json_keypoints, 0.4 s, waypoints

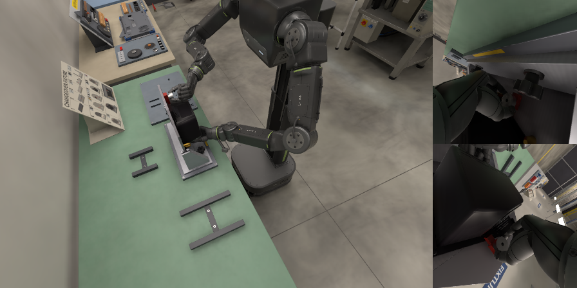R 504 39 1177, 100 0 0, 0 96 -27, 13, tips 13 21 104, 13 57 105, 6 36 59, -8 33 53, -18 33 48. L 503 110 960, 100 0 8, -4 85 53, 13, tips 13 -21 104, 13 -58 105, 6 -37 59, -8 -33 53, -18 -33 48. Base. Camera 522 691 1701, -13 -56 -82, -92 38 -11
{"right": {"points": [383.7, 39.3, 1176.6, 503.6, 23.1, 1181.2, 503.7, 55.1, 1172.2], "thumb": [12.7, 20.7, 104.2], "index": [13.0, 56.6, 105.1], "middle": [5.6, 36.5, 59.2], "ring": [-7.9, 33.5, 52.8], "little": [-17.5, 33.0, 48.1]}, "left": {"points": [383.6, 110.3, 950.7, 502.5, 124.3, 969.1, 503.9, 96.0, 951.6], "thumb": [13.1, -21.3, 104.0], "index": [13.3, -57.5, 104.7], "middle": [5.6, -37.0, 59.3], "ring": [-8.1, -33.4, 53.2], "little": [-17.8, -32.5, 47.8]}, "base": [0.0, 0.0, 0.000]}

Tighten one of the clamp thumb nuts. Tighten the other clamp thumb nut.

{"right": {"points": [383.0, 38.5, 1177.1, 503.1, 30.0, 1173.3, 502.9, 47.8, 1182.4], "thumb": [14.7, 42.7, 97.1], "index": [16.4, 34.7, 97.2], "middle": [5.6, 36.5, 55.7], "ring": [-7.9, 33.4, 50.3], "little": [-17.3, 33.1, 45.2]}, "left": {"points": [383.4, 109.2, 950.3, 502.2, 112.2, 969.3, 503.8, 106.9, 950.1], "thumb": [14.9, -42.0, 97.6], "index": [15.9, -37.5, 97.7], "middle": [5.6, -37.0, 55.8], "ring": [-8.1, -33.4, 51.2], "little": [-17.3, -33.0, 44.8]}, "base": [0.0, 0.1, 0.000]}
